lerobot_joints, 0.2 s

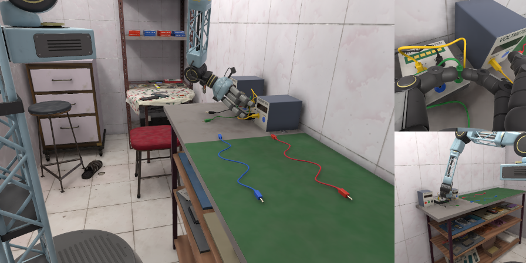R joints 13 69 20 104 55 -71 69, 800 -165 916, 52 -72 -46, -81 -59 2, 5, tips 0 -16 158, 30 95 176, 0 12 160, -30 94 177. Torso joints 686. Camera -100 -922 1242, 58 72 -37, 78 -62 2
{"j1.pos": 12.9, "j2.pos": 68.6, "j3.pos": 19.5, "j4.pos": 103.8, "j5.pos": 55.3, "j6.pos": -71.5, "j7.pos": 69.0, "grip.pos": 3, "thumb_x.pos": 0.0, "thumb_y.pos": -16.3, "thumb_z.pos": 158.0, "index_x.pos": 30.3, "index_y.pos": 94.7, "index_z.pos": 176.1, "middle_x.pos": 0.0, "middle_y.pos": 11.6, "middle_z.pos": 160.4, "ring_x.pos": -30.3, "ring_y.pos": 94.2, "ring_z.pos": 176.8, "t1.pos": 686.4}

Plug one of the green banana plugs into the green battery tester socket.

{"j1.pos": 12.9, "j2.pos": 69.0, "j3.pos": 19.4, "j4.pos": 103.5, "j5.pos": 55.0, "j6.pos": -71.5, "j7.pos": 69.2, "grip.pos": 0, "thumb_x.pos": 0.0, "thumb_y.pos": -9.0, "thumb_z.pos": 154.4, "index_x.pos": 30.3, "index_y.pos": 94.1, "index_z.pos": 176.1, "middle_x.pos": 0.0, "middle_y.pos": 0.1, "middle_z.pos": 154.1, "ring_x.pos": -30.3, "ring_y.pos": 93.6, "ring_z.pos": 177.0, "t1.pos": 686.4}
